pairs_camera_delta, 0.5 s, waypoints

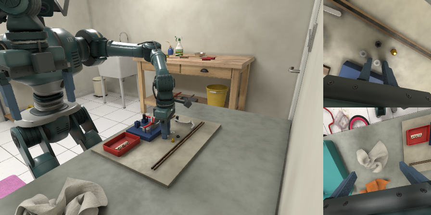R -257 -7 438, 3 93 37, 56 -32 77, 110. L 18 106 786, 3 93 37, -33 36 -87, 26. Base. Camera 413, -3 -93 -37

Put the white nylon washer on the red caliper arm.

R: position x=+0 y=+0 z=+0 | L: position x=+0 y=+1 z=+0 grip=-17 | base forward=+0 left=+0 turn_left=+0.0
